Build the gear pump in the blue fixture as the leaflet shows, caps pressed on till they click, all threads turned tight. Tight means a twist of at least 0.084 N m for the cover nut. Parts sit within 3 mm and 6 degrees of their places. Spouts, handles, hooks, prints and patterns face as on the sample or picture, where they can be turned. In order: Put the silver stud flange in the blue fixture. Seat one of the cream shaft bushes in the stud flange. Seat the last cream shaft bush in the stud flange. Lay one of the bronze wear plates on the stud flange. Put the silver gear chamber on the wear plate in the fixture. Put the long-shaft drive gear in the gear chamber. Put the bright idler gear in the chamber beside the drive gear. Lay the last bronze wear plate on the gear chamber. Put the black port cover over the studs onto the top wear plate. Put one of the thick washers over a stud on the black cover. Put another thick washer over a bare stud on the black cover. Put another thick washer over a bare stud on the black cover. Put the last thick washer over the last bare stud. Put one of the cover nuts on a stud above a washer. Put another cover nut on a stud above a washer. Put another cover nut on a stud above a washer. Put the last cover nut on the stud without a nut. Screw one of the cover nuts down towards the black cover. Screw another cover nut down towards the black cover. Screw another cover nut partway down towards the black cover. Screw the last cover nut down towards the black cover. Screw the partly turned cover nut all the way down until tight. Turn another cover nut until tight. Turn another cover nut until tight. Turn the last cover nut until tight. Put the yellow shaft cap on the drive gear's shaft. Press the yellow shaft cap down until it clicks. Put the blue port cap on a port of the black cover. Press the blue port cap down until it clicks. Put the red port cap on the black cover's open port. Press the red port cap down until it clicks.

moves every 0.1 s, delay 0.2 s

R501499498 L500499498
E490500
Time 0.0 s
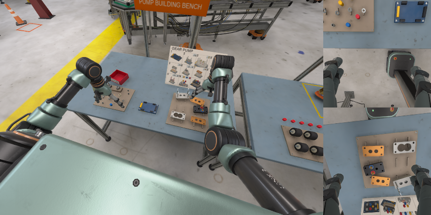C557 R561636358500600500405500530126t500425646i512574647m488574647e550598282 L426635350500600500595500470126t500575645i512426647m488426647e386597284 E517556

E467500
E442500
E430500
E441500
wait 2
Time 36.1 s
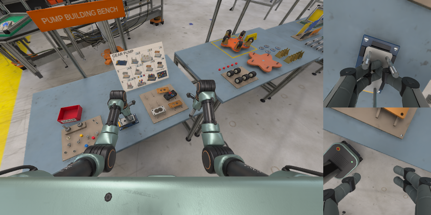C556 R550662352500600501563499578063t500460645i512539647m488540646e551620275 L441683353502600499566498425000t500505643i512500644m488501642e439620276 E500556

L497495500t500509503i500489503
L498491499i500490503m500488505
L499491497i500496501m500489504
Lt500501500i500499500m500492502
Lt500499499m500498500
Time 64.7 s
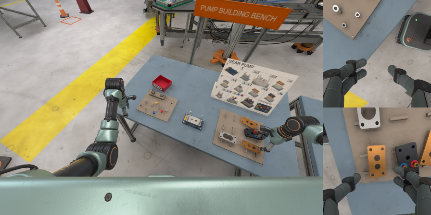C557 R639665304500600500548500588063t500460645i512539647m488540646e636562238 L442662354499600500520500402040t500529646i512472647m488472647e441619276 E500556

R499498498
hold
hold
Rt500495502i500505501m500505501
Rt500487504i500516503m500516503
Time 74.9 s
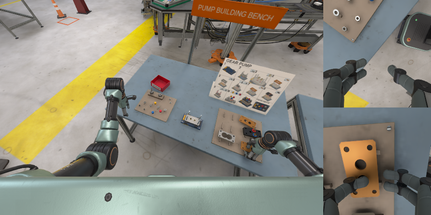C557 R628690301501600501459501409024t500477630i512518630m488518630e619598229 L442662354499600500520500402040t500529646i512472647m488472647e441619275 E500556

R484501519499496501500 B498497479
R484501518499496500500 B498497480
R486501515499496500500 B499498481
R488501511500497500500 B500498485
R491501508 B500499490
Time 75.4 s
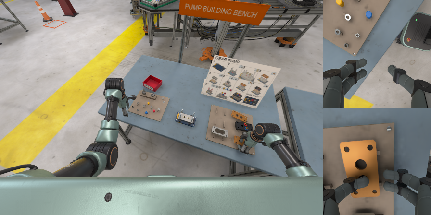C556 R621690310500600501466501406024t500478630i512518630m488518630e612607235 L442662354499600500520500402040t500529646i512472647m488472647e441619276 E500556

R494501504499499500500t500501500 B499499494
hold
hold
hold
Rt500499500
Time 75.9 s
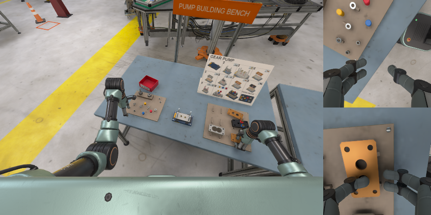C557 R620690312501600501467501406023t500478630i512518630m488518630e610609236 L442662354499600500520500402040t500529646i512472647m488472647e442619276 E500556

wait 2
R500499499500500500500
R499497499
R499494499
R499487498t500501500
R499477498500500501500
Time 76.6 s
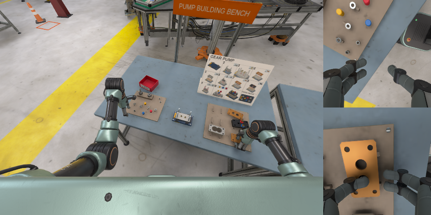C557 R619690312500600501467501406024t500477630i512518630m488518630e610609235 L442662354499600500520500402040t500529646i512472647m488472647e441619275 E500556

R499467499t500502500m500501500
R499462499i500501500
R500460499
R500463499
R499467499
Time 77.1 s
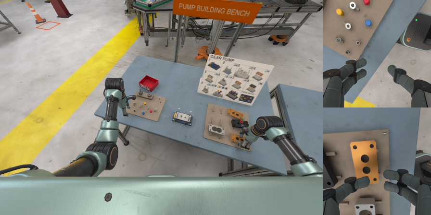C557 R619674312500600501467501406023t500479630i512519630m488519631e620598234 L442662354499600500520500402040t500529646i512472647m488472647e441619276 E500556

R498477498
R499485499
hold
hold
hold
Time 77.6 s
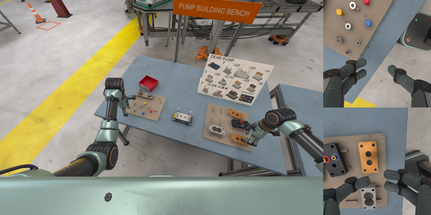C557 R619664312500600500467500406023t500479630i512519631m488519631e627587234 L442662354499600500520500402040t500529646i512472647m488472647e441619275 E500556

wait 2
Rt500496504i500504504m500504504
Rt500483513i500519514m500519514
Rt500464517i500539517m500539517
Rt500455512i500543512m500543512
Rt500466504i500536503m500536503
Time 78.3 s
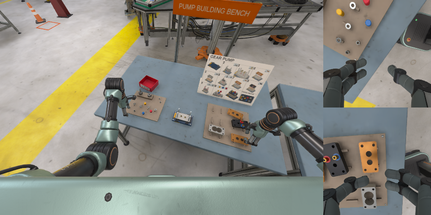C557 R619664312500600500467500406057t500463643i512537644m488537644e627588234 L442662354499600500520500402040t500529646i512472647m488472647e441619275 E500556

Rt500478498
Ri500509498m500509498
hold
Rt500502499i500499499m500499499
R499499498500505500500t500511500i500490500m500490500
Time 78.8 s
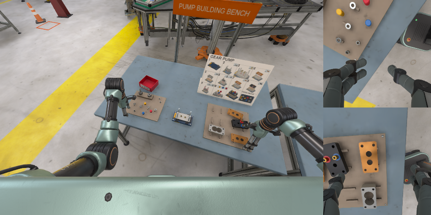C557 R619664312500600500467500406126t500425646i512573647m488573647e627588234 L442662354499600500520500402040t500529646i512472647m488472647e441619275 E500556

R499499499500511500500t500512500i500488500m500488500
R500502500500522500500t500511500i500489500m500489500
R501506500500534500500t500507499i500489499m500489499
R502509500500545500500t500505500i500489500m500489500
R502509501500552500500t500505500i500489500m500489500
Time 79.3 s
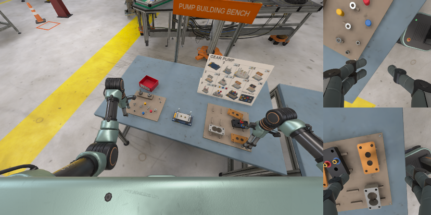C557 R620665312499600500448500415104t500439646i512560647m488560647e626589234 L442662354499600500520500402040t500529646i512472647m488472647e441619275 E500556

R503509502500555500500t500506500i500488500m500488500
R502510501500558500500t500507500i500488500m500488500
R502510501499557500500t500508500i500495500m500495500
R502509501500557500500t500509500i500495500m500495500
R502509501500556500500t500509500
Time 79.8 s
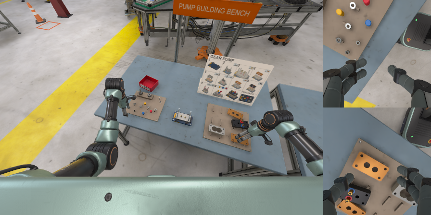C557 R621671313500600500400500502076t500449646i512542647m488542647e622596235 L442662354499600500520500402040t500529646i512472647m488472647e441619275 E500556

R502509501500556500500t500498500i500499500m500499500
R502510501500556500500t500504499i500493499m500493499
R502510501500556499500i500499500m500499500
R502510501500557500500t500504500
R502509502500557500500t500503500
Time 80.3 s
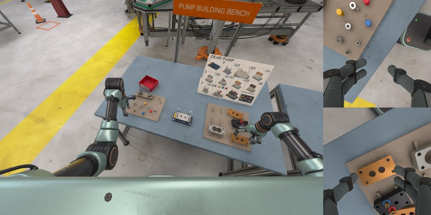C557 R623677314500600500446500584064t500456645i512537646m488537646e618601236 L442662354499600500520500402040t500529646i512472647m488472647e441619275 E500556

R502509501500553500500
R501508500500546500500
R501508500500532500500
R500509500500517500500
R499507500
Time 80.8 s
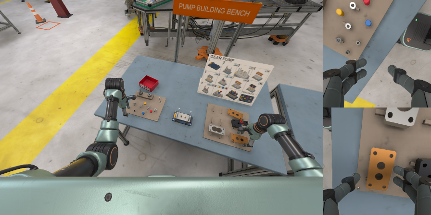C557 R624681315500600500523500597063t500459645i512539647m488539647e615604238 L442662354499600500520500402040t500529646i512472647m488472647e441619275 E500556

R499503499
hold
hold
hold
R501502502
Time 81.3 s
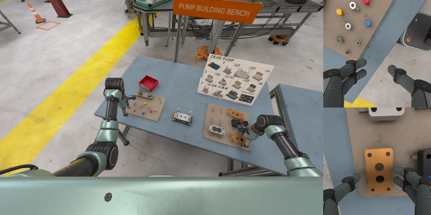C557 R624684315500600500531500595063t500459645i512539647m488539647e613606239 L442662354499600500520500402040t500529646i512472647m488472647e441619275 E500556

R502505504
R501508503
R499508500
R498505499
R499501499
hold
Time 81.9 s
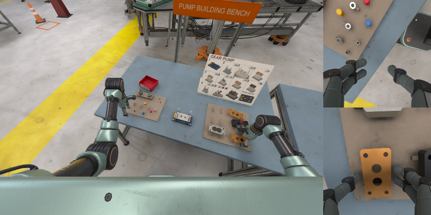C557 R625688317500600500531500595063t500459645i512539647m488539647e611608241 L442662354499600500520500402040t500529646i512472647m488472647e441619275 E500556

Rt500504500i500496500m500496500
Rt500505500i500495500m500495500
Rt500505500i500495500m500495500
Rt500505500i500495500m500495500
Rt500505500i500495500m500495500
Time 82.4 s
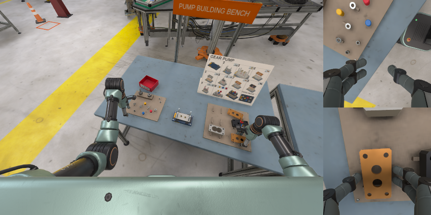C557 R625688317500600500531500595055t500463645i512535647m488535647e611608241 L442662354499600500520500402040t500529646i512472647m488472647e441619275 E500556

Rt500499500i500499500m500495500
Rt500512497i500491498m500491498
Rt500525493i500481496m500482496
Rt500535487i500474492m500475492
hold
Rt500534488i500473492m500473492
hold
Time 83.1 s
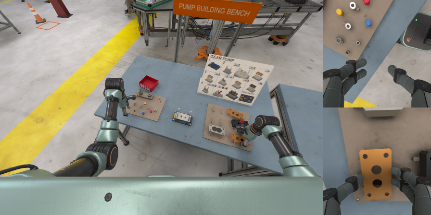C557 R625688317500600500531500595049t500467645i512532646m488532646e611608241 L442662354499600500520500402040t500529646i512472647m488472647e441619275 E500556

hold
R499492499
R498485500
R489476504
R476472510
R459474517
R446479523
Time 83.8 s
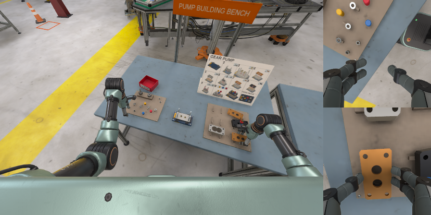C557 R622682318500600500531500595049t500467645i512532646m488532646e612607241 L442662354499600500520500402040t500529646i512472647m488472647e441619275 E500556

R441483526
R441484526
R441484526
R440484526
R441484525
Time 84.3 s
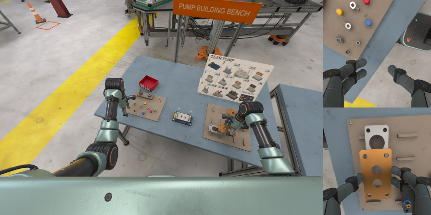C557 R595673330500600500531500595049t500467645i512532646m488532646e592619252 L442662354499600500520500402040t500529646i512472647m488472647e442619275 E500556

R441484525
R441486525
R440487526
R439491527
R441495527
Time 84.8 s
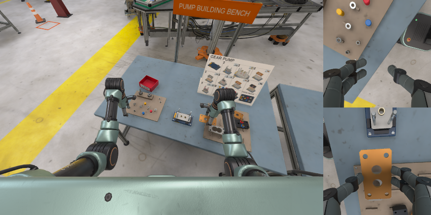C557 R562665345500600500531500595049t500467645i512532646m488532646e562623267 L442662353499600500520500402040t500529646i512472647m488472647e442619275 E500556

R447499523
R455501519
R472505511501500500500
R486509505
R497507501
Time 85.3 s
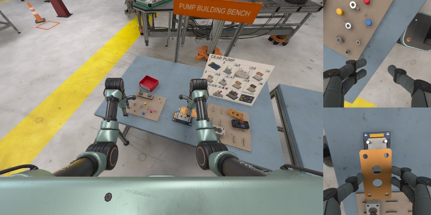C557 R538665356500600500531500595049t500467645i512532646m488532646e543616277 L442662353499600500520500402040t500529646i512472647m488472647e442619275 E500556

hold
hold
hold
hold
hold
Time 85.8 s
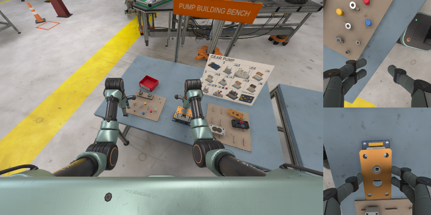C557 R537667357500600500531500595049t500467645i512532646m488532646e542616277 L442662353499600500520500402040t500529646i512472647m488472647e442619275 E500556

R501499498
hold
R501499499
hold
hold
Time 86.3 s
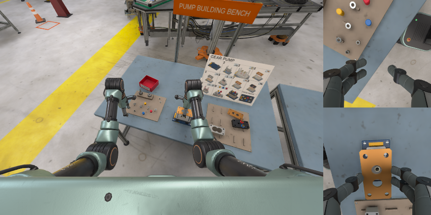C557 R537667357500600500531500595049t500467645i512532646m488532646e542616277 L442662353499600500520500402040t500529646i512472647m488472647e442619275 E500556

hold
R500500498
R500502498
R500504498501500500500
R500504498
R500505498
R500505499
R500505499
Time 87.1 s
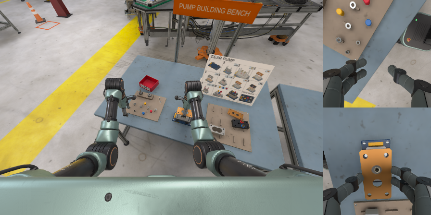C557 R537669357500600501531499595049t500467645i512532646m488532646e542617276 L442662353499600500520500402040t500529646i512472647m488472647e442619275 E500556

R500504499
R500504499
hold
hold
hold
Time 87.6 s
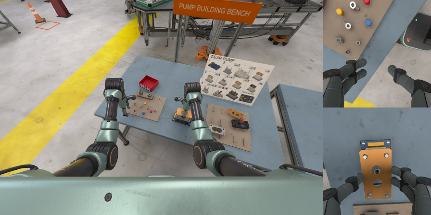C557 R537673357500600501531499595049t500467645i512532646m488532646e543617276 L442662353499600500520500402040t500529646i512472647m488472647e442619275 E500556

R501500499
R501502499
R500504499
R500504499
R500504499
R500504499
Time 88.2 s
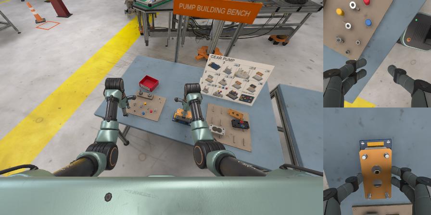C557 R537674357500600501531499595049t500467645i512532646m488532646e543617276 L442662353499600500520500402040t500529646i512472647m488472647e442619275 E500556

R500505498
R500505498
R501505499
R501505499
R500505499
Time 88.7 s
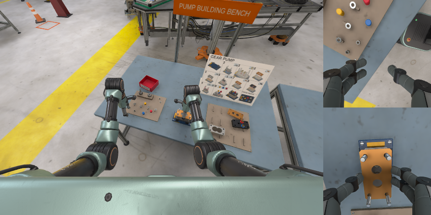C557 R537677356500600501531499595049t500467645i512532646m488532646e543617276 L442662353499600500520500402040t500529646i512472647m488472647e442619275 E500556

R500505499
R500504499
R500504499
R500505499
R500505499
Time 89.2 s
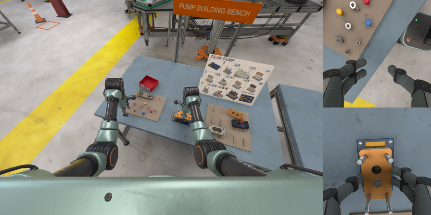C557 R537681357500600501531499595049t500467645i512532646m488532646e544617276 L442662353499600500520500402040t500529646i512472647m488472647e442619275 E500556

R501504499
R500504499
R500504499
R500504499t500530490i500475493m500475493
R500503499t500514497i500489498m500489498
